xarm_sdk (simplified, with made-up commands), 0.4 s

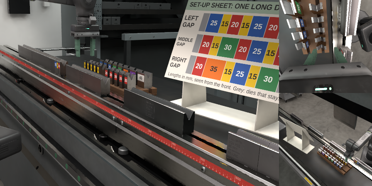R 433 -236 113, 0 0 -100, -90 43 0, 55. Base. Camera -744 -1184 339, 84 48 -25, 50 -86 3
arm.set_servo_cartesian([433.3, -236.4, 112.7, 180.0, 0.2, -115.6])
arm.set_gripper_position(424)
base.move(0.0, 0.0, 0.0)

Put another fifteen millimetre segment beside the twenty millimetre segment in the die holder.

arm.set_servo_cartesian([444.0, -247.9, 112.5, 180.2, 0.1, -115.6])
